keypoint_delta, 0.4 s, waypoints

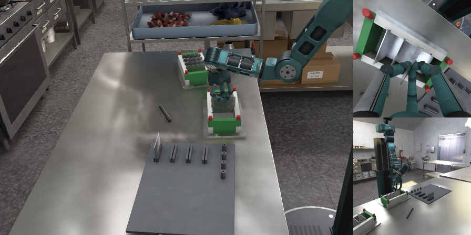R 138 837 1384, 17 98 5, -5 6 -100, 0, tips 0 -10 153, 6 3 152, -6 3 151. Base. Camera 953, -4 55 83, 100 6 0

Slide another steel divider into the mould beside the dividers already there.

R500529500500500500500500500t500514493i485491490m514492490 B500500500
